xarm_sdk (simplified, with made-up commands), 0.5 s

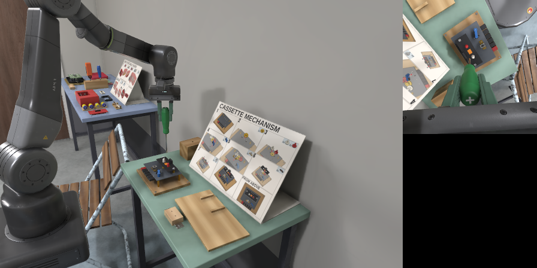R 512 155 254, -1 1 -100, -91 41 1, 27. Camera 165 -759 607, 44 80 -40, 88 -47 2
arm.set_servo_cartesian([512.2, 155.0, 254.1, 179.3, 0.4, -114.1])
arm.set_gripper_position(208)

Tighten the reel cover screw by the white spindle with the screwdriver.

arm.set_servo_cartesian([511.7, 174.4, 245.0, 179.4, -0.1, -49.3])
arm.set_gripper_position(122)
